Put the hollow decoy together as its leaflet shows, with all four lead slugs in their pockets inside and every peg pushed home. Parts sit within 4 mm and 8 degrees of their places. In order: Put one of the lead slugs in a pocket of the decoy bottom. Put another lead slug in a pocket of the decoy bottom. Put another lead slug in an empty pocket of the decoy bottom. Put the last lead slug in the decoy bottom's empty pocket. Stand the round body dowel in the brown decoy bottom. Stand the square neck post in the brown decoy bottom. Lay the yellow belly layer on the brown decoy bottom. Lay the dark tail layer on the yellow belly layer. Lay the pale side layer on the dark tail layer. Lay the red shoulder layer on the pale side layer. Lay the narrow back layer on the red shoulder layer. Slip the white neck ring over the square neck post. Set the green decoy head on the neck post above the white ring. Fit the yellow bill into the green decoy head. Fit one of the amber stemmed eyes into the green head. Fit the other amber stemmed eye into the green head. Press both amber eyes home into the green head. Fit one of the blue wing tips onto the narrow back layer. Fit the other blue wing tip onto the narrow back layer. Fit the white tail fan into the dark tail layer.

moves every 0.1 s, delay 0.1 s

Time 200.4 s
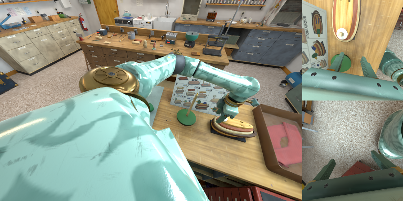C548 R526690148474589463476531592110e480602156 L590620322502600500458501409052e525554349 E569548

L440509489500508501500
L437511493499509501500
L435512499499509501500
L434512506500510501500
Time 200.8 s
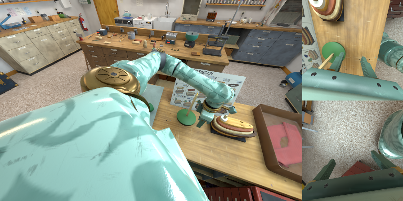C548 R526690148474589463476531592110e480602156 L564624319501600500447501415052e508555358 E569548

L435512513500510501500
L437512520500509502500
L441511527500509502500
L447511532500509501500
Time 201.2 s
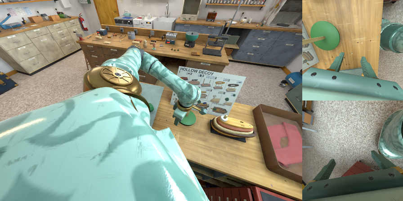C548 R526690148474589463476531592110e480602156 L537629325501600500436500423052e483553364 E569548

L453510535500508500500
L459509538500508501500
L463508539500508501500
L467508540500507500500
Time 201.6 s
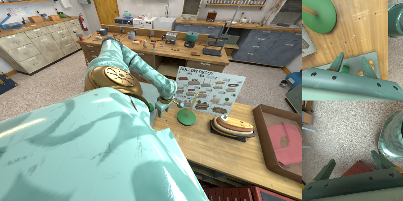C548 R526690148475589463476531592110e480602156 L518633341500600500427500432052e460544362 E569548

L469507539500507500500
L472507537500507501500
L476508532500505501500e487494495
L481508526501503500500e489499495
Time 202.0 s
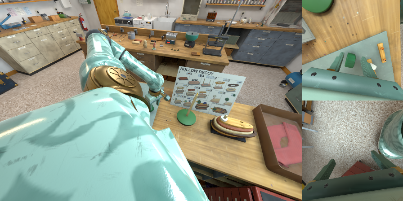C548 R526690148474589463476531592110e480602156 L505637357500600499421499439052e449537359 E569548

L487507518e494499497
L491507512500501500500
L495505507
L498504503
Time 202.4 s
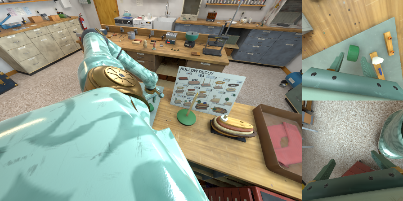C548 R526690148475589463476531592110e480602156 L500640364500600500419500441052e447536357 E569548

hold
hold
hold
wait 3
L499507499
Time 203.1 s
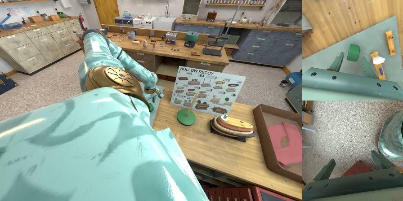C548 R526690148474589463476531592110e480602156 L500641365500600500419500441052e447537357 E569548

L498515498500501500500
L499522498
L500523499
L500517500
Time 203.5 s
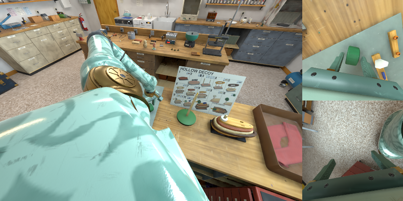C548 R526690148474589463476531592110e480602156 L499648364500600500419500442052e450539359 E569548

L500509500
hold
hold
hold
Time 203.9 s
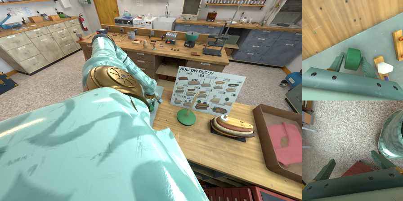C548 R526690148474589463476531592110e480602156 L499652364500600500419500442052e453541360 E569548

L500500500500500500460
L500500500500500500460
L500500500500500500460
L500499500500500500490
L500499500500500500490
L500500500500500500490
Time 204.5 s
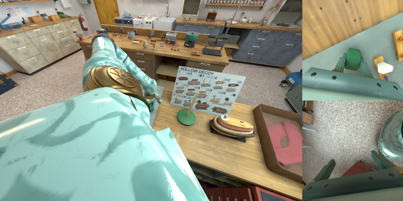C548 R526690148474589463476531592110e480602156 L499652364500600500419500442036e453541360 E569548

L500500500
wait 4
L500492499
L502483497
L511478486500498500500
L520477473500496500500
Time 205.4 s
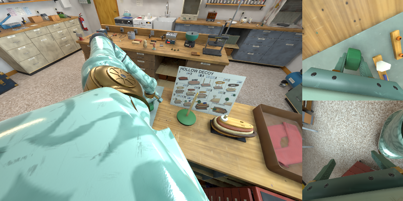C548 R526690148474589463476531592110e480602156 L499648364500600500419500442036e451540359 E569548

L526480464500494500500
L530485460500493500500
L533487459500492500500
L535487459499492500500
